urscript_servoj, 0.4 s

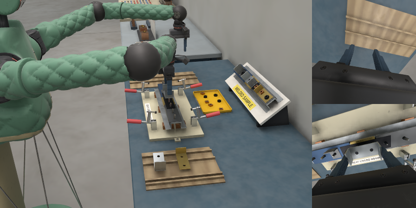R joints 103 25 -103 105 -81 80 78, 719 33 131, 0 0 -100, -1 -100 0, 87. L joints 104 58 -104 85 97 -88 -64, 857 496 172, 1 0 -100, -100 0 -1, 52. Torso joints 623. Base. Camera 518 -1413 748, 9 90 -43, 99 -12 -4
servoj([1.8029, 0.4423, -1.8045, 1.8321, -1.4112, 1.3896, 1.3584]) # right
rq_move(54) # right
servoj([1.8197, 1.0147, -1.8065, 1.4920, 1.6945, -1.5412, -1.1131]) # left
rq_move(135) # left
set_torso([0.623])
set_base([0.000, 0.000, 0.0000])

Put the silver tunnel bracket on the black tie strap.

servoj([1.7874, 0.4402, -1.8138, 1.8317, -1.4282, 1.3774, 1.3609]) # right
rq_move(78) # right
set_base([0.000, 0.000, 0.0001])
